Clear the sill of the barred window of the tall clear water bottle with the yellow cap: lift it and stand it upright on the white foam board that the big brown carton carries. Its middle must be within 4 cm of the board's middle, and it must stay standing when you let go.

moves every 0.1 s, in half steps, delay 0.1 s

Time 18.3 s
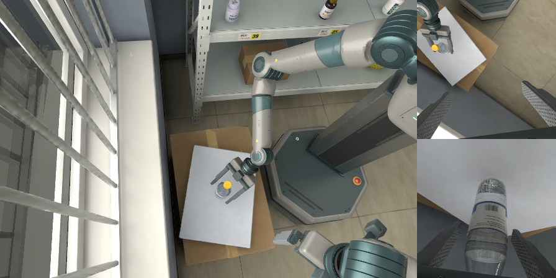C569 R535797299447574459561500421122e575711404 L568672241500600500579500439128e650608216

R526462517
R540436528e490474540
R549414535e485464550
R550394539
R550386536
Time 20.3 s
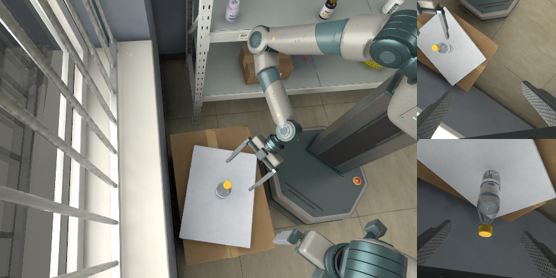C569 R550761311447574459561500421128e568697420 L568672241500600500579500439128e650608216

done
